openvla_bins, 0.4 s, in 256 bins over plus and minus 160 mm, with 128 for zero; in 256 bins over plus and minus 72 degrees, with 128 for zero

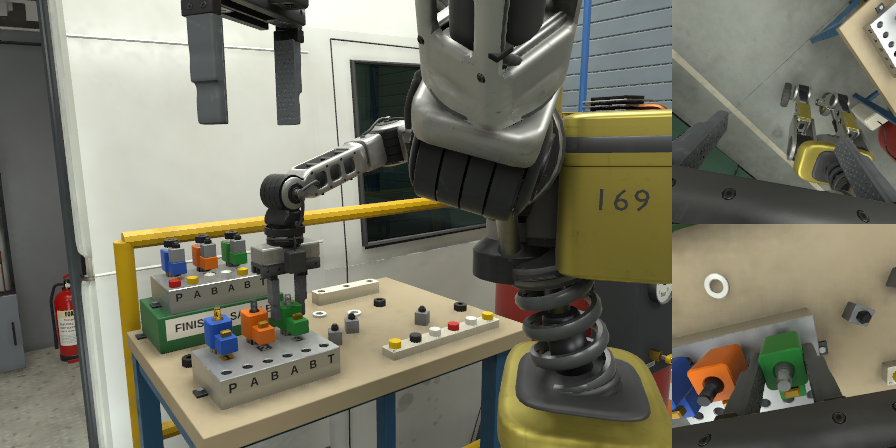R -84 152 922, 2 99 17, 84 -11 53, 37. L -66 -94 432, 2 98 17, 37 -17 91, 110. Base. Camera 391, -2 -99 -17

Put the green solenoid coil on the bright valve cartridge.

128 129 128 128 128 128 122 128 128 128 128 128 128 255 128 128 128
